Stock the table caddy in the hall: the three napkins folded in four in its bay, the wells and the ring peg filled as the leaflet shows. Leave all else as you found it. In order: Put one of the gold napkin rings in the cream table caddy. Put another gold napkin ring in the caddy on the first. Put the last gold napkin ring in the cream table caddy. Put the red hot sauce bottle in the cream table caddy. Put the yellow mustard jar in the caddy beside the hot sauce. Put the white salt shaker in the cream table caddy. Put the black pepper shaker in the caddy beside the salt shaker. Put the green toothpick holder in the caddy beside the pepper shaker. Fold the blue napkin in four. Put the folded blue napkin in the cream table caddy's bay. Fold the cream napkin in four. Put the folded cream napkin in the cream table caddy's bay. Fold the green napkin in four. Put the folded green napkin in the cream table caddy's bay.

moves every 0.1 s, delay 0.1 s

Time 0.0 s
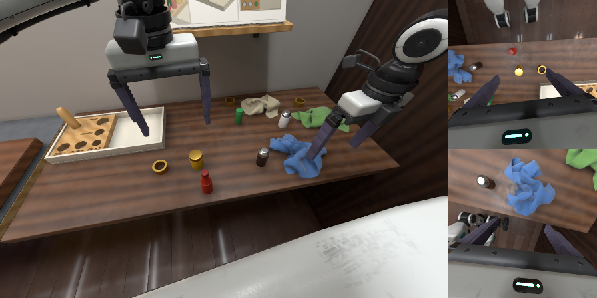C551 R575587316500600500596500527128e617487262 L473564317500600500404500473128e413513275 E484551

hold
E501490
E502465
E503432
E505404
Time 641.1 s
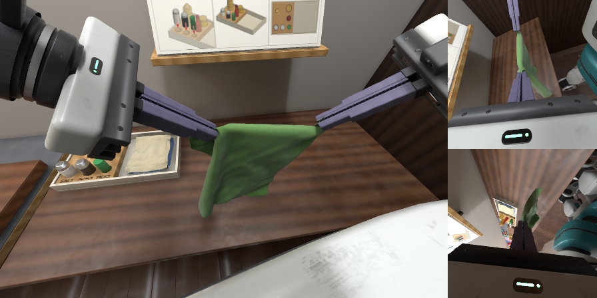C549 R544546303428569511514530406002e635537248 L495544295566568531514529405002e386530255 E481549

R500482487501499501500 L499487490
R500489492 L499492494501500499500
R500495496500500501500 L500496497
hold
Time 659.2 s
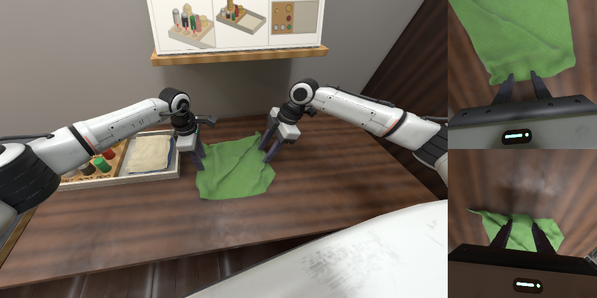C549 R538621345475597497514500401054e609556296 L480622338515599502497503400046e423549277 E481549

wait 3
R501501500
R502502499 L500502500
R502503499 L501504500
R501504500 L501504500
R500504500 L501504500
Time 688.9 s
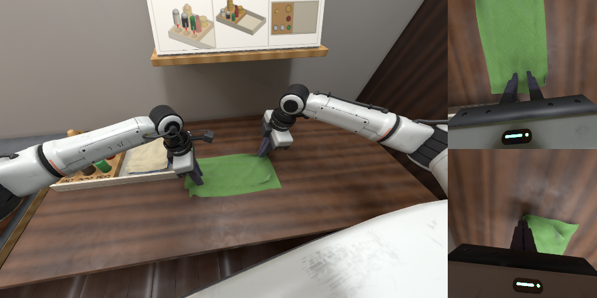C549 R536622347487598512515514402002e607557297 L479624321517598502515500401020e410552271 E481549

hold
hold
L500504500500500500495
hold
hold
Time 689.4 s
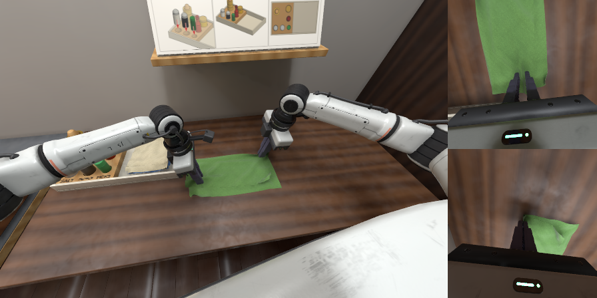C549 R536622347487598513515514402002e607557297 L479624321517598502515500401016e410552271 E481549

L499503500
L499503500500500500494
hold
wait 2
L499504500500500500497
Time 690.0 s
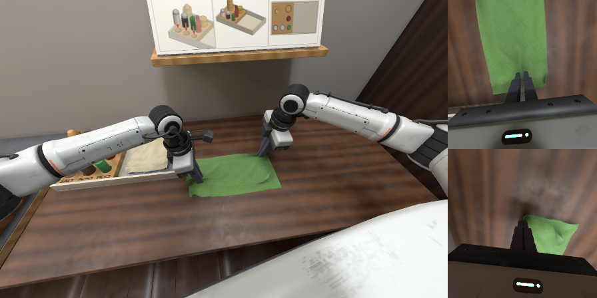C549 R536622347487598512515514402002e607557297 L479624321517598503515500401009e410552271 E481549

hold
hold
L499503499
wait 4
L499504500
hold
hold
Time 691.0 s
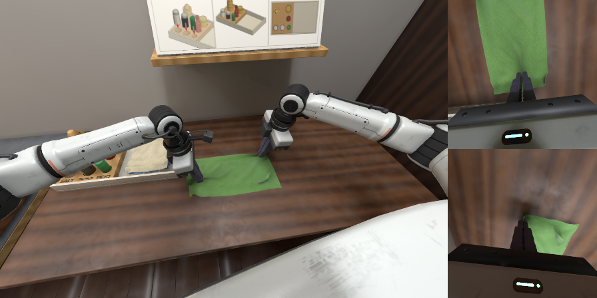C549 R536622347487598513515514402002e607557297 L479624321518598503515500401005e410552271 E481549

L499503499
hold
hold
L499504500
hold
hold
L499503499
hold
hold
L499504500
hold
hold
L499503499
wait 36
L500501500
L500500499
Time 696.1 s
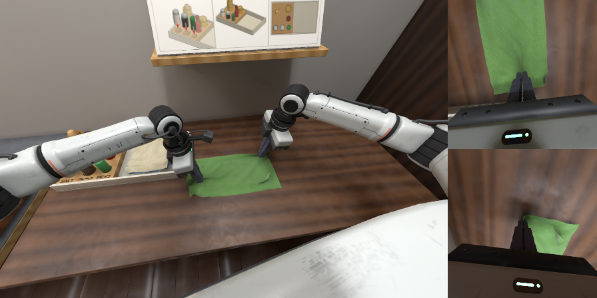C549 R536622347487598512515514402002e607557297 L479624321518598503515500401005e410552271 E481549

L500498498
L501496498500500501495
L502494498
L503494498
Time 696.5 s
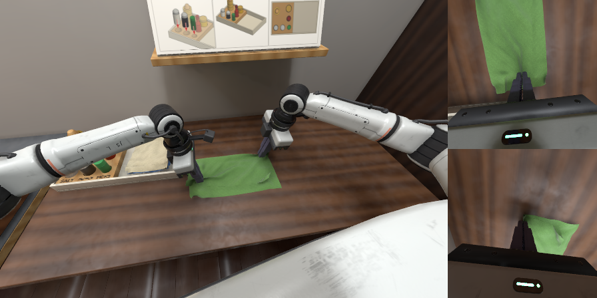C549 R536622347487598512515514402002e607557297 L479622320517599503515500401003e410551271 E481549

L502495499
L502497499
hold
hold
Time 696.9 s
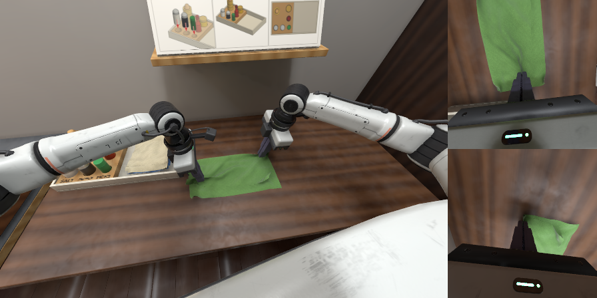C549 R536622347487598512515514402002e607557297 L480621320517599503515500401002e410550272 E481549

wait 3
L501500499
L502501498
L503501497
L503501496
L504501496
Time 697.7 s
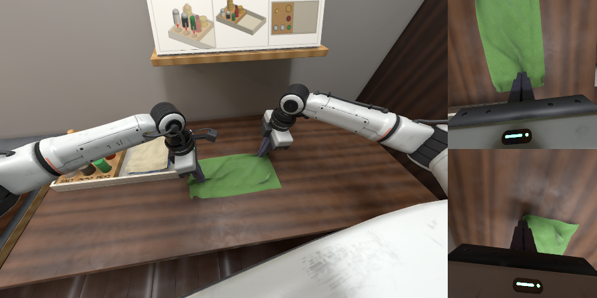C549 R536622347487598512515514402002e607557297 L481621319517599503515500401002e410550272 E481549

L504501496
L503500496
L502500498
hold
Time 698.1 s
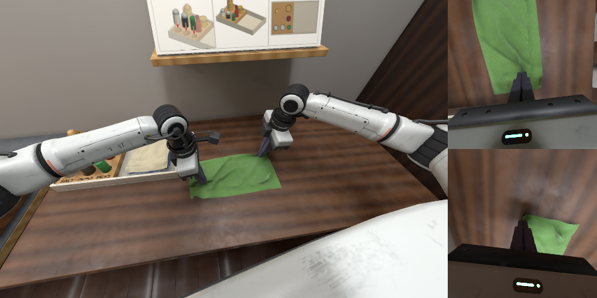C549 R536622347487598512515514402002e607557297 L483621317517599503515500401002e410550272 E481549

hold
hold
L500502499
L500503499
L500504500
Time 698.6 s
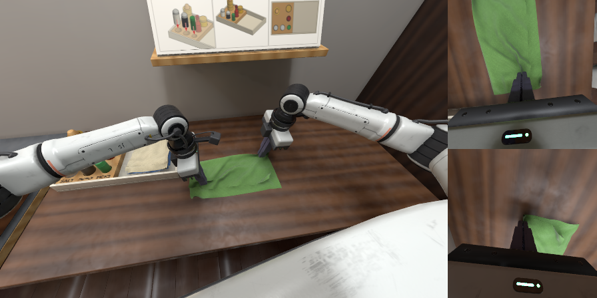C549 R536622347487598512515514402002e607557297 L483621317517599503515500401002e410551272 E481549

L500504501
L500504500
L500503500500500499510
L500502499500500499506
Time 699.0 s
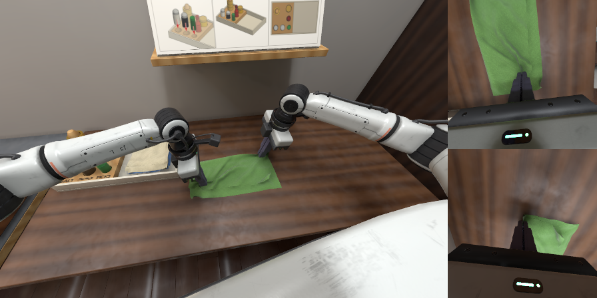C549 R536622347487598512515514402002e607557297 L483623317517599503515500401002e410552271 E481549

L500502497500500500510
L501502496
L501500497500500500505
L500500497
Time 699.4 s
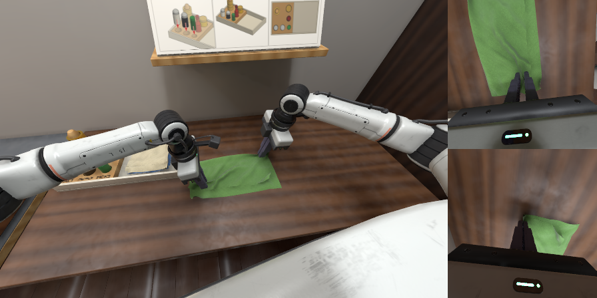C549 R536622347487598512515514402002e607557297 L483624316517598503515500401009e410552271 E481549

L500500497500500500517
L500500497
L500500497499500500506
L500500497
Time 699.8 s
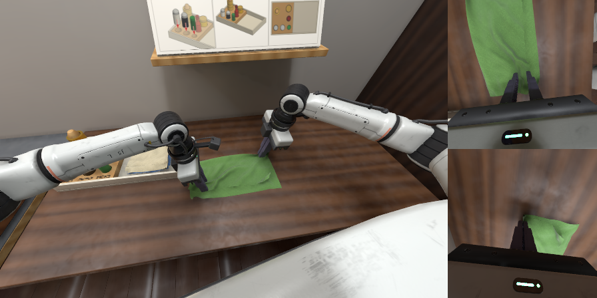C549 R536622347487598512515514402002e607557297 L483623315518598503515500401023e409552271 E481549

L501500497500500500505
L501500496
hold
L500500498
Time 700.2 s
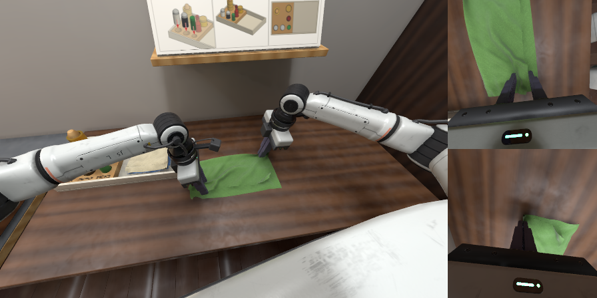C549 R536622347487598512515514402002e607557297 L483623313517598502515500401034e409552270 E481549

hold
hold
hold
L500498501
L500495501
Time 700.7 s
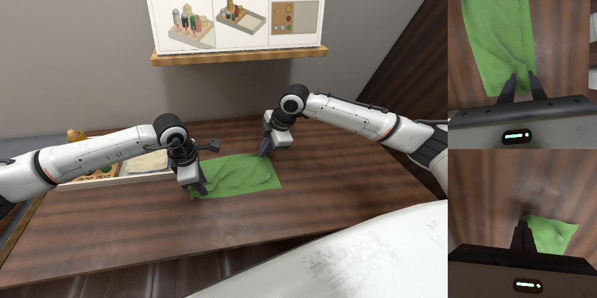C549 R536622347487598512515514402002e607557297 L483623313517598502515500401034e409552270 E481549

L499491502500501501500
L498490503
L496492506
L493497507
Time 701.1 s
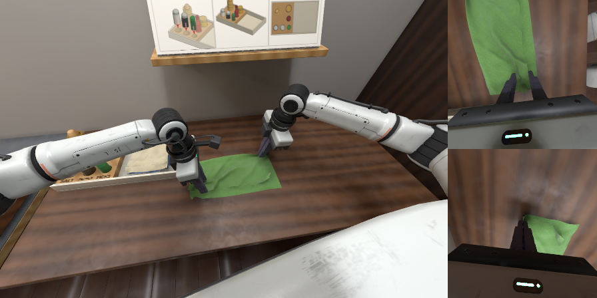C549 R536622347487598512515514402002e607557297 L483620314517599502514500401034e409550271 E481549

L494502507
L496507505
L499508502
L500506501
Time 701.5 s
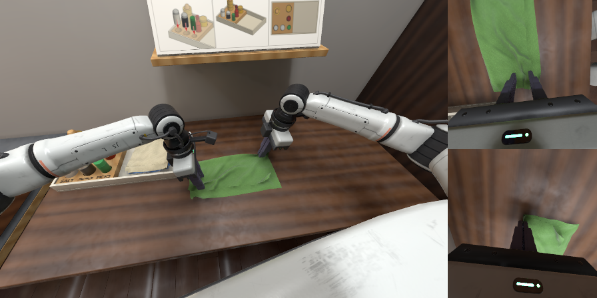C549 R536622347487598512515514402002e607557297 L480621316517599502515500401034e409551271 E481549

L500503501
L500501500
hold
hold
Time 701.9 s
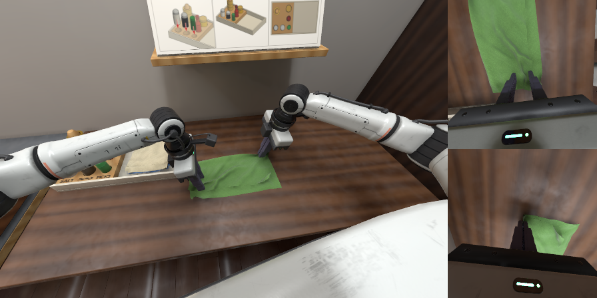C549 R536622347487598512515514402002e607557297 L481622317517599502514500401034e409551271 E481549

hold
L500501501
L500502502
L500503501
L500503501
L500503500
